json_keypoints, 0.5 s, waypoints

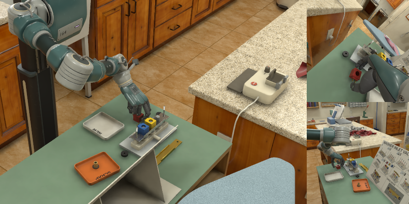R 431 51 878, -1 0 -100, 100 1 -1, 51, tips 15 14 124, 24 80 125, 6 80 125, -10 41 66, -22 39 59. Base. Camera 1312 -1154 2045, -45 67 -59, 81 59 5
{"arm": {"points": [432.1, 51.0, 998.1, 395.4, 50.7, 878.5, 466.1, 51.2, 877.7], "thumb": [14.5, 13.9, 124.4], "index": [23.9, 79.7, 125.4], "middle": [6.0, 79.7, 125.0], "ring": [-10.2, 40.6, 65.9], "little": [-21.6, 39.1, 59.2]}, "base": [0.0, 0.0, 0.000]}

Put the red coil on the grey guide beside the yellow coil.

{"arm": {"points": [432.0, 51.1, 997.5, 401.3, 51.0, 877.8, 460.0, 51.3, 877.1], "thumb": [14.6, 21.0, 124.4], "index": [23.8, 72.4, 125.5], "middle": [6.0, 73.9, 125.0], "ring": [-10.2, 40.7, 65.8], "little": [-21.3, 39.0, 58.7]}}
